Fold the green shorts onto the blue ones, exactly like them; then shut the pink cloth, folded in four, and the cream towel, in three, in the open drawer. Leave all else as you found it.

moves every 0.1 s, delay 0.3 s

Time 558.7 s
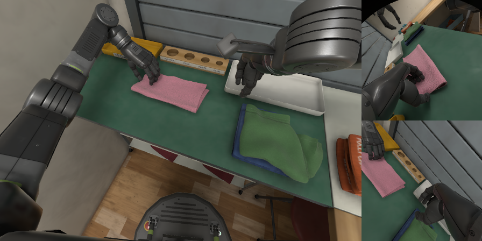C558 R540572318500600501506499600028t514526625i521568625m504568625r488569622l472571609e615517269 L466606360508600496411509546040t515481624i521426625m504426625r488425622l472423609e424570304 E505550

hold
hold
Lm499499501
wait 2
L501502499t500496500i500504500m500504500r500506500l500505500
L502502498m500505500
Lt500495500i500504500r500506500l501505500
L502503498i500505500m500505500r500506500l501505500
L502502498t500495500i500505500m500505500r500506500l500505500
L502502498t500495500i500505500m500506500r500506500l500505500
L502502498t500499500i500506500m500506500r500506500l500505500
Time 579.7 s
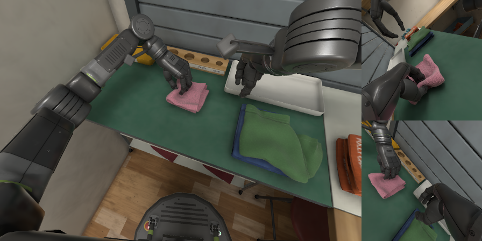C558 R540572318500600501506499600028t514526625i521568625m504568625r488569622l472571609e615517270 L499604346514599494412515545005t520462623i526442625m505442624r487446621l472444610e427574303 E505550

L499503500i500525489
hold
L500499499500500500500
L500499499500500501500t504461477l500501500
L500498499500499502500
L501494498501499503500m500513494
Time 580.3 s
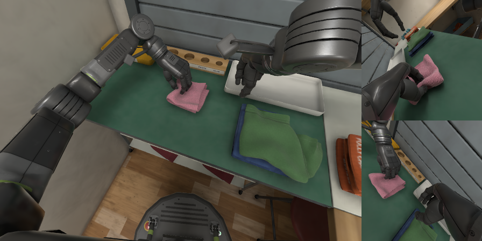C558 R540572318500600501506499600028t514526625i521568625m504568625r488569622l472571609e615517270 L499604345514599494412515545004t517461623i520441625m505443625r487448622l472446610e427574303 E505550

L503487496501499503500
L505481495502499504500
L506476495502498504500m501514494
L507475495502498505500
L507475495502498505500
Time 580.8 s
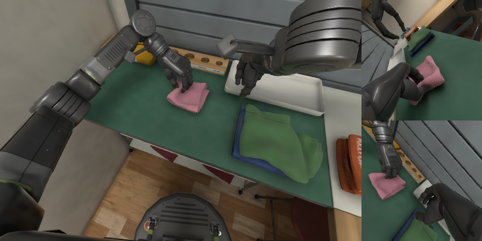C558 R540572318500600501506499600028t514526625i521568625m504568625r488569622l472571609e615517269 L500600344510599495411511544004t517461623i520441625m504443625r487448621l472447610e427572304 E505550

L506476495502497505500i499525489r500501500
L505476494502496505500l500501500
L504477494502494506500t504460476
L505477493502494506500t504459476m501514494
L504478492502493506500i497525488r500501500
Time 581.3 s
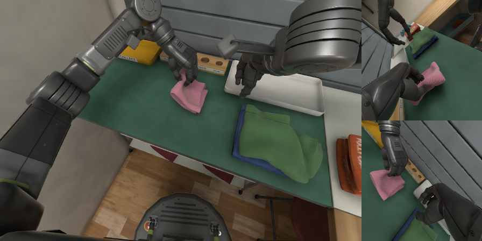C558 R540572318500600501506499600028t514526625i521568625m504568625r488569622l472571609e615517269 L502589343502600499409502541004t518462623i522442625m504444625r487449621l472447610e429566306 E505550

L503478491502493505500
L502479491502493505500t504458475i497526488m502514493r500501500l500501500
L502479491502493505500e499484503
L502483491501494505500
L501485492501495504500r500501500
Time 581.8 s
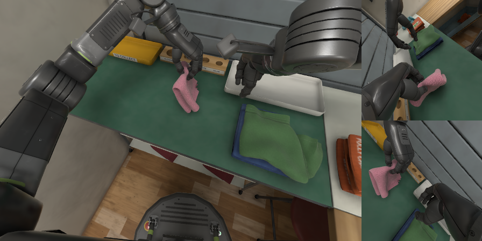C558 R540572318500600501506499600028t514526625i521568625m504568625r488569622l472571609e615517269 L504578339492600502405492529004t517462624i521442625m503444625r487450622l472448610e429560308 E505550

L500490494501496503500
L500493496
hold
L499498498500500501500
L499498499
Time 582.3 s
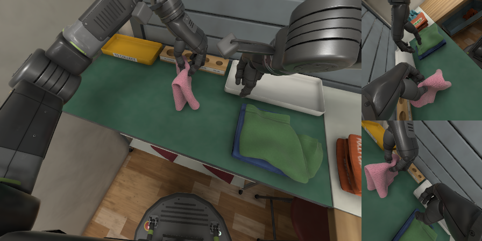C558 R540572318500600501506499600028t514526625i521568625m504568625r488569622l472571609e615517269 L504573336487599503404486523004t517462624i522443626m503445625r487451622l472449610e429555308 E505550

hold
Lt505457474
hold
hold
hold
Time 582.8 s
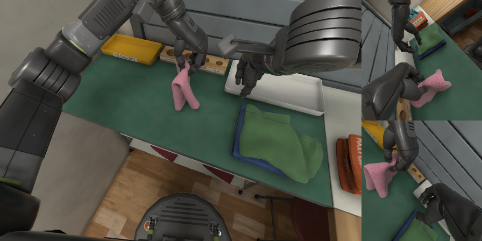C558 R540572318500600501506499600028t514526625i521568625m504568625r488569622l472571609e615517269 L504573336486599503404485523004t517462624i522443625m503445625r487451622l472449610e429554308 E505550

hold
hold
hold
hold
hold
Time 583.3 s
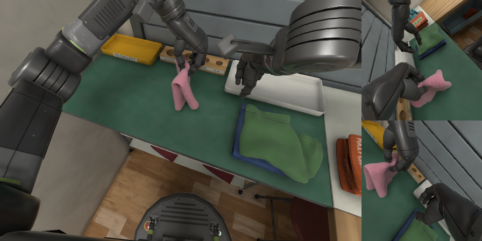C558 R540572318500600501506499600028t514526625i521568625m504568625r488569622l472571609e615517269 L504573336486599503404485523004t517462624i522443626m503445625r487451622l472449610e429554308 E505550

hold
hold
hold
hold
hold
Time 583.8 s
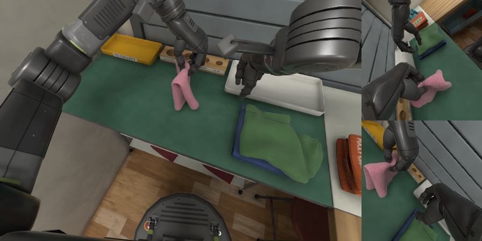C558 R540572318500600501506499600028t514526625i521568625m504568625r488569622l472571609e615517269 L504573336486599503404485523004t517462624i522443625m503445625r487451622l472449610e429554308 E505550

hold
hold
hold
hold
hold
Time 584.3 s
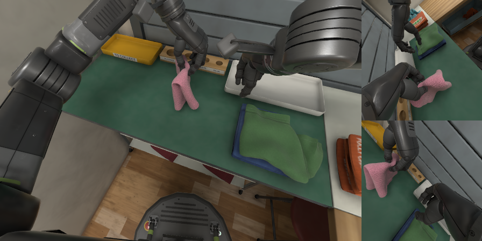C558 R540572318500600501506499600028t514526625i521568625m504568625r488569622l472571609e615517269 L504573336486599503404485523004t517462624i522443625m503445625r487451622l472449610e429554308 E505550

hold
hold
hold
hold
hold
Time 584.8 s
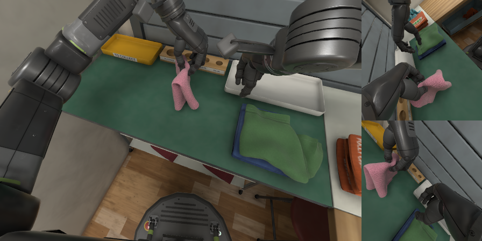C558 R540572318500600501506499600028t514526625i521568625m504568625r488569622l472571609e615517269 L504573336486599503404485523004t517462624i522443626m503445625r487451622l472449610e429554308 E505550

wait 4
R501498498 L498498498500498500500
R503498497 L496497497500497500500
R506497496 L493495496500494500500
R508496495500499500500 L491493495500491500500
R512494494 L488491494500488500500
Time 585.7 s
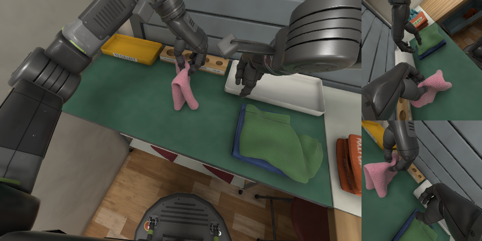C558 R540572317500600500506499600028t514526625i521568625m504568625r488569622l472571609e615517269 L504573336486599502403486521004t517462624i522443625m503445625r487451622l472449610e428554308 E505550

R515494493500499500500 L485490493500486500500i497526488
R516494492500499500500 L484489492501485500500
R516494491 L484489492501484500500l501501500
R516493491500499500500 L484489492500484500500m502515493
R516493492500499500500 L483489492500484500500
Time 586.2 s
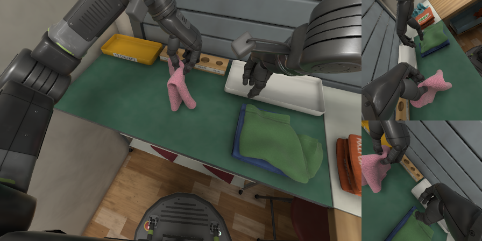C558 R546570315500600501505499600028t514526625i521568625m504568625r488569622l472571609e621519263 L499569334486599500401486505004t516463624i522443626m503444625r487451622l472449610e421554306 E505550

R516494492 L483489492500484500500
R516494492500499500500 L483489492500484500500
R517494492500499500500 L484489492500484500500
R517493492 L484489492500484501500t506456474
R516494492500499500500 L484488492500484501500
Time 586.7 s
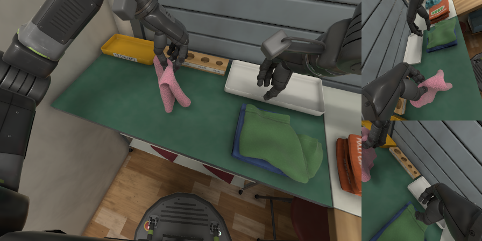C558 R554567311500600501503500600028t514526625i521568625m504568625r488569622l472571609e627522254 L491564330487599497404486476004t516463624i522443626m505444626r487451622l473449610e412552303 E505550

R516494492500499499500 L483489492500485500500
R516494492500498499500 L483489492500485500500
R516493492e508504480 L483489492500485500500r501501500e484490491
R516493492 L484488492500484500500
R516494492500499500500 L484489492500484500500
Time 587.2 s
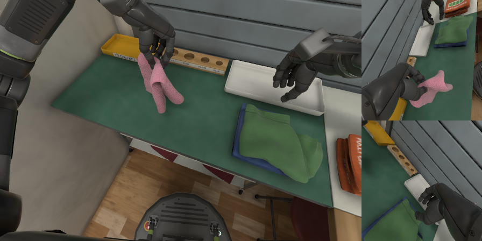C558 R563565308500600501501499600028t514526625i521568625m504568625r488569622l472571609e632526245 L483560327488599493413486452004t515463624i522444626m505444626r487450622l473450610e405550300 E505550

R514495492 L485491493500486500500
R512495494 L488492494500489500500
R508496496 L491494496500492500500
R505497497 L494496497500495500500
L496497498
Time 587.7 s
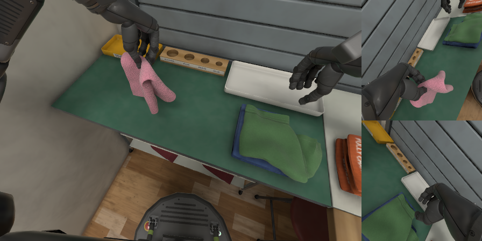C558 R569563305500600501500499600028t514526625i521568625m504568625r488569622l472571609e635529236 L477556324490599491426486434004t514463624i522444626m505444626r488450622l473450610e399546297 E505550

hold
hold
hold
hold
hold
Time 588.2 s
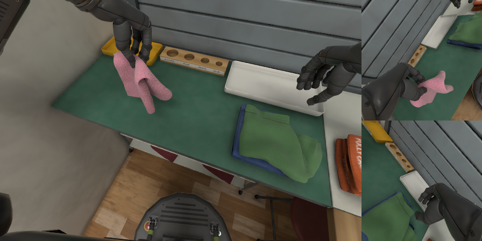C558 R571562305500600500500500600028t514526625i521568625m504568625r488569622l472571609e635530235 L475555323490599490430486430004t514463624i522444626m505444626r488450622l473450610e398545296 E505550

L500499499500499500500
hold
B499500497
B498500491
B496501483
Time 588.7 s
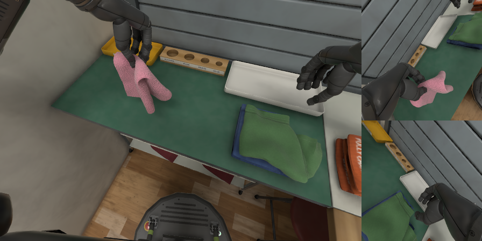C558 R571562305500600500500500600028t514526625i521568625m504568625r488569622l472571609e635530235 L475555323490599490430486430004t514463624i522444626m505444626r488450622l473450610e398545296 E505550

B495502474
B493502466
B491502459
L499499499 B490502452
B489503445
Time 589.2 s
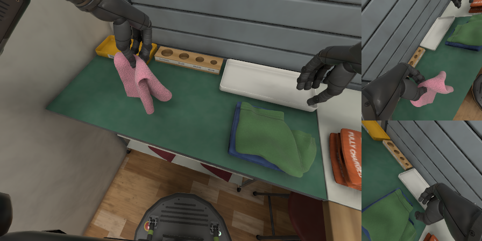C558 R571562304500600500500500600028t514526625i521568625m504568625r488569622l472571609e635530235 L475555323490599490430486430004t514463624i522444626m505444626r488450622l473450610e398545296 E505550

B487504438
B485504434
B485504428
B484505424
B483505419
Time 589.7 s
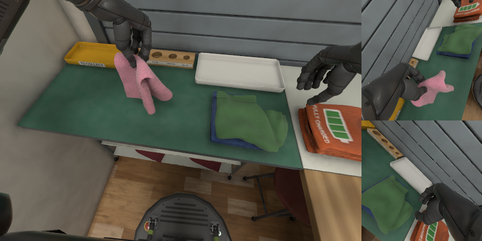C558 R571562304500600500500500600028t514526625i521568625m504568625r488569622l472571609e635530230 L475555323490599490430486430004t515463624i522444626m505444626r488451622l473450610e400545298 E505550

B482505416
B482505415
B482506414
B482506412
B482506411
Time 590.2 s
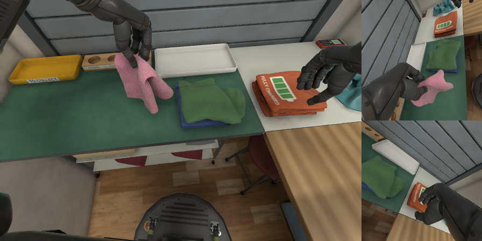C558 R571562304500600500500500600028t514526625i521568625m504568625r488569622l472571609e635530235 L475555323490599490430486430004t516463624i522443626m505444626r488451622l473450610e398545296 E505550

Li497526487 B482505413
B482505414
B482505416
B483505419
B484505422
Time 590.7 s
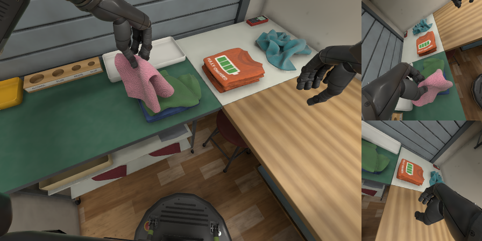C558 R571562305500600500500500600028t514526625i521568625m504568625r488569622l472571609e635530235 L475555323490599490430486430004t517463624i522443626m505445626r488451622l473450610e398545296 E505550

B485505427
B485504432
B487503439
B488503445
B490503450
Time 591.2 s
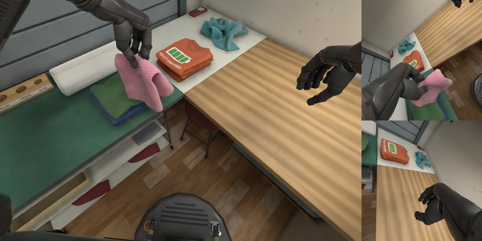C558 R571562305500600500500500600028t514526625i521568625m504568625r488569622l472571609e635530235 L475555323490599490430486430004t518463624i522443626m505445626r488451622l473450610e398545296 E505550

B491502458
B493502465
B494502474
B496501481
B498500490
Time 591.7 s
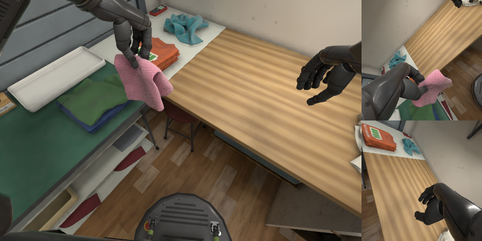C558 R571562305500600501500499600028t514526625i521568625m504568625r488569622l472571609e635530233 L475555323490599490430486430004t518463624i521443626m505445626r488451622l473450610e399545297 E505550

hold
hold
hold
hold
hold
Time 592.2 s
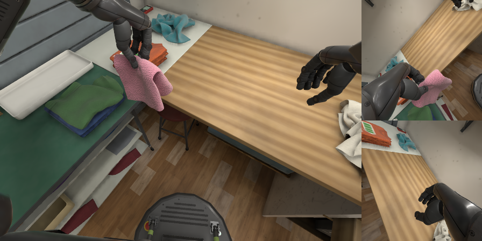C558 R571562305500600501500499600028t514526625i521568625m504568625r488569622l472571609e635530235 L475555323490599490430486430004t518463624i521443626m505445626r488451622l473450610e398545296 E505550

hold
hold
hold
hold
E496499
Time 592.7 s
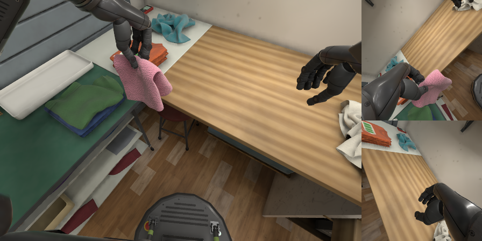C558 R571562305500600500500500600028t514526625i521568625m504568625r488569622l472571609e635530235 L475555323490599490430486430004t518463624i521443626m505445626r488451622l473450610e398545296 E505550

E479498
E451497
E417495
E385492
E360491
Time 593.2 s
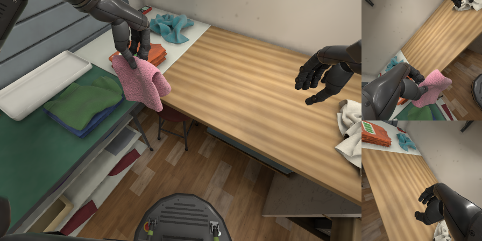C558 R566562309500600500493500600028t514526625i521568625m504568625r488569622l472571609e634530244 L469555321491599490435486425004t518463624i521443626m505445626r488451622l473450610e394545289 E501550

E345489
E341489
E350490
E367491
E395493
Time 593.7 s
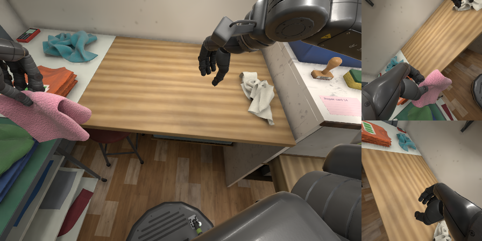C553 R498564330500600500431500573028t514526625i521568625m504568625r488569622l472571609e593532324 L416557278500599486498486401004t518463624i521443626m505445626r488451622l473450610e378547206 E461547

E431496
hold
hold
hold
hold
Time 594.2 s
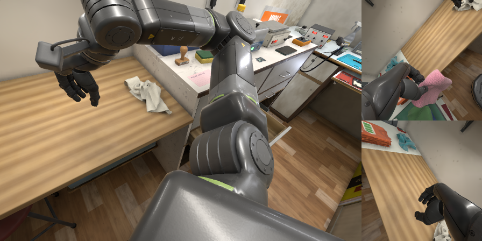C547 R447566315500600500404500529028t514526625i521568625m504568625r488569622l472571609e533534356 L401559229506599488547486413004t518463624i521443626m505445626r488451622l473450610e404549147 E432545

hold
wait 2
B500499498
B500498492
B499497484
B498495476
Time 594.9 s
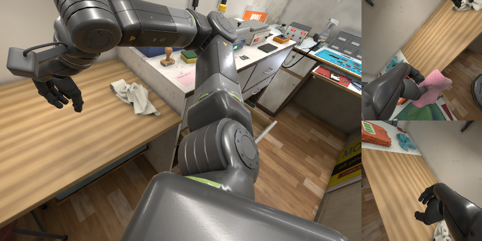C547 R444566313500600500404500526028t514526625i521568625m504568625r488569622l472571609e528534357 L401559226507599488549486414004t518463624i521443626m505445626r488451622l473450610e406550144 E430545

B498493468
B498490460
B497489453
B497488447
B496487440
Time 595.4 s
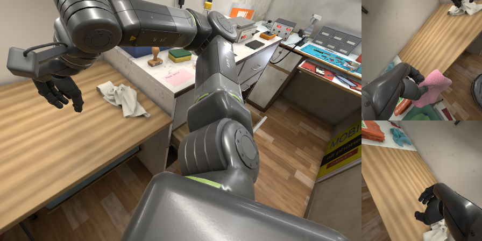C547 R444566313500600500404500526028t514526625i521568625m504568625r488569622l472571609e526534356 L401559226507599488549486414004t519463624i521443626m505445626r488451622l473450610e408550142 E430545

B496485434
B495484429
B495483424
B494482420
B494481417
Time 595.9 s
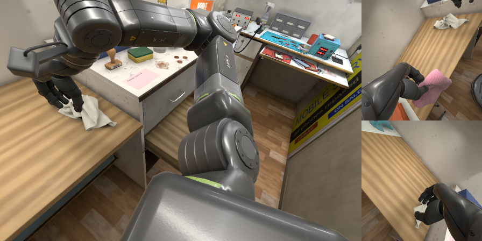C547 R445566313500600500404500526028t514526625i521568625m504568625r488569622l472571609e529534357 L401559226507599488549486414003t519463624i521443626m505446626r488451622l473450610e407549144 E430545

B494481414
B494480412
B494481413
B494480411
B494481413
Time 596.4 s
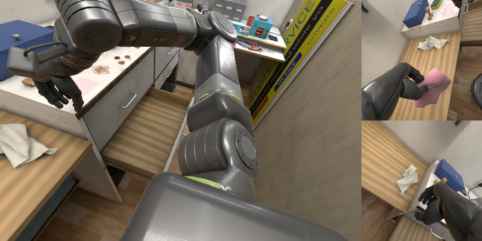C547 R445566313500600500404500526028t514526625i521568625m504568625r488569622l472571609e529534356 L401559226507599488549486414003t520462624i521443626m505446626r488451622l473450610e406549144 E430545

B494480414
B494481416
B495482420
B495483423
B495484427
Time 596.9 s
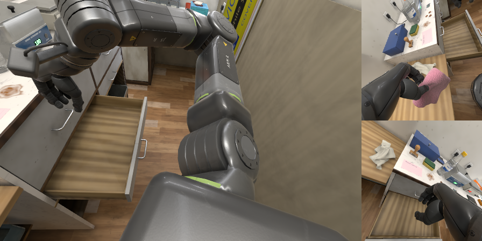C547 R445566313500600500404500526028t514526625i521568625m504568625r488569622l472571609e529534356 L401559226507599488549486414003t521462624i521442626m505446626r488451622l473450610e407549144 E430545

B495485432
Lr500501500 B496486437
B497487444
B497489450
B497490458
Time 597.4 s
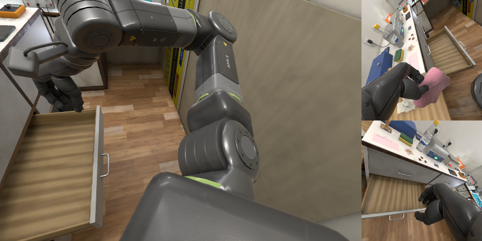C547 R444566313499600500404499526028t514526625i521568625m504568625r488569622l472571609e528534356 L401559226507599488549486414002t522462624i521442626m505447626r488451622l473450610e406549144 E430545

B498492465
B499494474
B499496481
B499497489
hold
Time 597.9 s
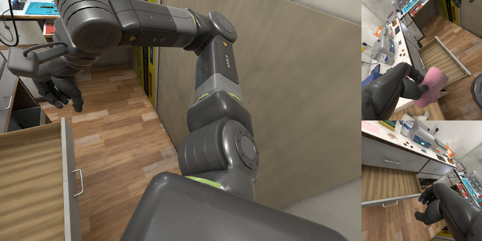C547 R444566313499600500404499526028t514526625i521568625m504568625r488569622l472571609e527534356 L401559226507599488549486414002t522462624i521442626m505447625r488452622l473450610e407549143 E430545

hold
hold
hold
hold
hold
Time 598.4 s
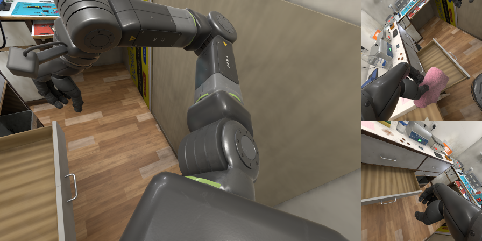C547 R444566313500600500404500526028t514526625i521568625m504568625r488569622l472571609e528534357 L401559226507599488549486414002t522462624i521442626m505447625r488452622l473450610e406550144 E430545

hold
hold
hold
hold
E511500
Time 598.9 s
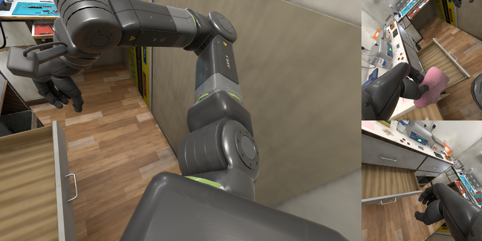C547 R444566313500600500404500526028t514526625i521568625m504568625r488569622l472571609e528534356 L401559226507599488549486414002t522462624i521442626m505447625r488452622l473450610e406549144 E430545

E535501
E569503
E603504
E631506
E648506
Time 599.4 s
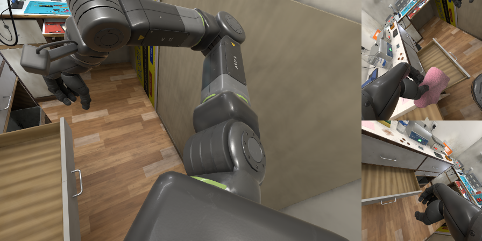C548 R454566319500600500407500537028t514526625i521568625m504568625r488569622l472571609e543534353 L401558237505599487540486409002t522462624i521442626m505447625r488452622l473450610e398549155 E436545

E656507
E650506
E632506
E604504
E568503
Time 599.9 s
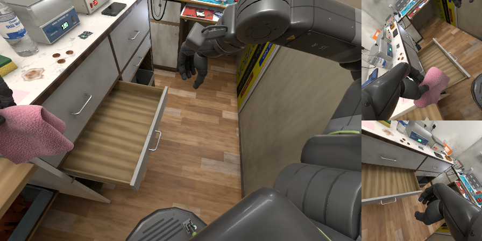C555 R529564327500600500455500590028t514526625i521568625m504568625r488569622l472571609e617531293 L435556301496599487469486406002t522462624i521442626m505447625r488452622l473450610e378547243 E478547

hold
hold
hold
hold
hold
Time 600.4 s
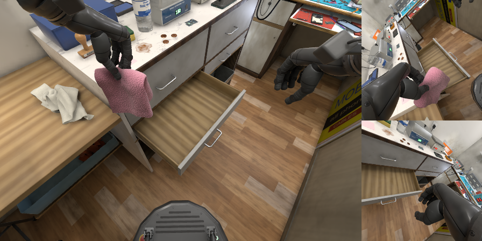C556 R564563310500600500491500600028t514526625i521568625m504568625r488569622l472571609e634531246 L467555320491599489437486424002t522462624i521442626m505447625r488452622l473450610e392546286 E500548

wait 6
L501500500500499500500
L503502502501497500500
L506506505501494500500
L509509508502491499500
L512513511502489499500
L514515513503487499500
